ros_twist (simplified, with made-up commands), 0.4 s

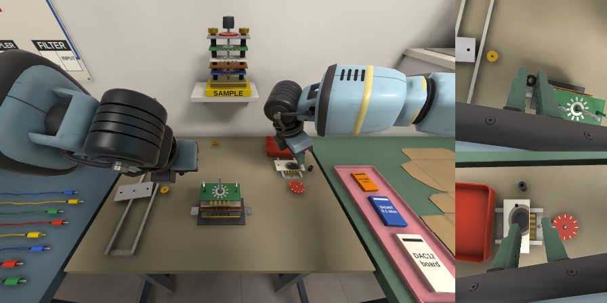R 574 -214 90, 8 -44 -89, -97 -22 2, 28. L 473 112 153, 50 1 -87, 2 -100 0, 12. Base. Head 0 43. Camera 217 0 443, 73 0 -68, 0 -100 0

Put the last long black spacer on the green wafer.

right_twist: {linear: {x: 0.049, y: -0.150, z: -0.066}, angular: {x: -0.14, y: -0.06, z: -0.44}}
right_gripper: {position: 0.028}
left_twist: {linear: {x: -0.100, y: -0.106, z: 0.040}, angular: {x: 0.00, y: 0.00, z: -0.78}}
left_gripper: {position: 0.000}
cmd_vel: {linear: {x: 0.000, y: 0.000}, angular: {z: 0.000}}
head: {pan: 0.00, tilt: 0.00}
